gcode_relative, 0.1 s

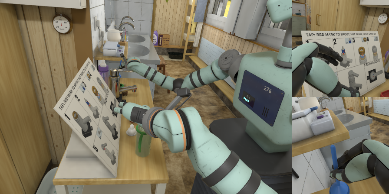R 559 -685 95, 71 -50 -50, -59 -81 -1, 2, tips 13 32 105, 17 46 106, 4 48 106. L 549 63 238, -14 -82 -55, -95 26 -14, 62, tips 13 -2 104, 18 -76 105, 3 -77 105. Base. Camera 609 488 521, -18 -86 -48, -98 16 7

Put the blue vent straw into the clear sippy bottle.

T1 G91 G1 X-11.1 Y8.3 Z15.6 A0.4 B-1.9 C4.9 S0.0
T2 G91 G1 X-5.5 Y-12.6 Z-0.2 A-7.6 B4.6 C1.5 S62.0
